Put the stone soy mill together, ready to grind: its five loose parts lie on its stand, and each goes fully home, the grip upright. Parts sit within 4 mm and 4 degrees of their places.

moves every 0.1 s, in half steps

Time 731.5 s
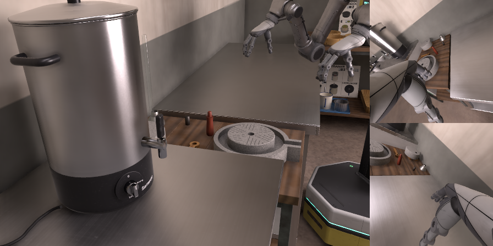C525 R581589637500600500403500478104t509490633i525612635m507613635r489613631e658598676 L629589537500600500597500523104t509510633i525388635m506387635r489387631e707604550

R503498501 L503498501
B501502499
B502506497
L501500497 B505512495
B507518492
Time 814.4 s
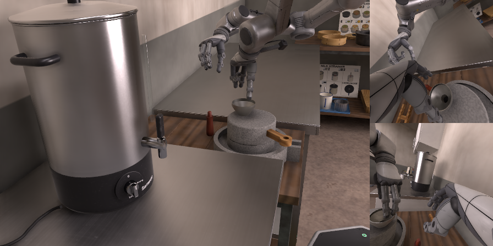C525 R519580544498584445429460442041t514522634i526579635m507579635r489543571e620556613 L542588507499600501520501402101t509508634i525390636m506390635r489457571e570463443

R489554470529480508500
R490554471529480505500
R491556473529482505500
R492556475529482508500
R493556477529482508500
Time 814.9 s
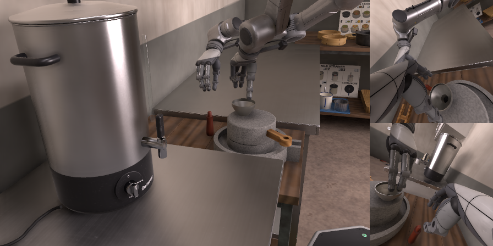C525 R516597537500595470444475421041t514522634i526579635m507580635r489543572e609558608 L542588507500600501520501402101t509508634i525390636m506390635r489457571e570463443

R495556480528482506500
R498552483528482506500
R498538487521486505500
R501524493513492503500
R503510496
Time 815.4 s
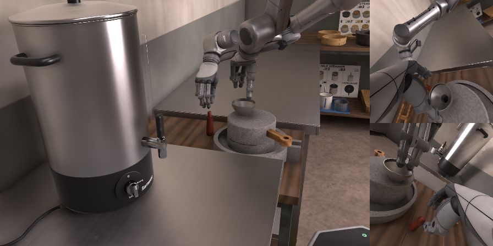C525 R514610535499599490457490410041t514522634i526579635m507580635r489543572e602560603 L542588507500600501520501402101t509508634i525390636m506390635r489457571e570463443

hold
R502496499501500502500
R502498499
hold
R504504498
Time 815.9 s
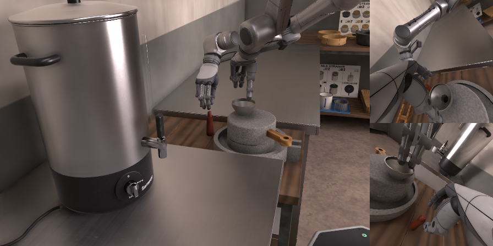C525 R514610535498600491457491410041t514522634i526579635m507580635r489543572e602560603 L542588507500600501520501402101t509508634i525390636m506390635r489457571e570463443

R504512498
R502522499
R502530499
R503534496
R503534496
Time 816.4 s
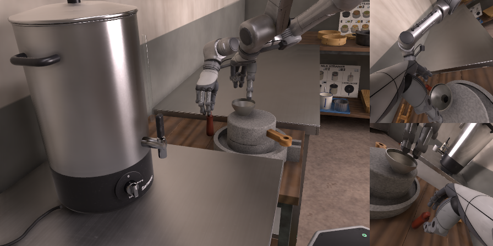C525 R514616535499600491457491410041t514522634i526579635m507580635r489543572e602563601 L542588507500600501520501402101t509508634i525390636m506390635r489457571e570463443

R502534499
R502532499
R502524499
R502514499501500502500
R504506498
